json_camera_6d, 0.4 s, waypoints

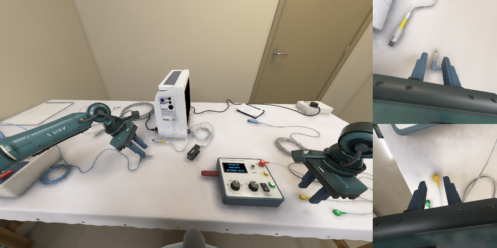R 367 204 385, 0 83 56, 5 -56 82, 34. L -178 105 525, 52 68 51, 4 58 -81, 30. Base. Camera 427, 0 -82 -57
{"right": {"position": [0.367, 0.204, 0.385], "rotation": [-0.999, -0.025, 0.044, 0.051, -0.564, 0.825], "gripper": 0.034}, "left": {"position": [-0.178, 0.105, 0.525], "rotation": [0.851, -0.447, -0.276, 0.040, 0.579, -0.814], "gripper": 0.030}, "base": [0.000, 0.000, 0.000]}

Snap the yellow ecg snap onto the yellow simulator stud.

{"right": {"position": [0.367, 0.211, 0.391], "rotation": [-0.999, -0.026, 0.043, 0.050, -0.560, 0.827], "gripper": 0.034}, "left": {"position": [-0.178, 0.105, 0.526], "rotation": [0.852, -0.444, -0.277, 0.040, 0.583, -0.812], "gripper": 0.030}, "base": [0.000, 0.000, 0.000]}
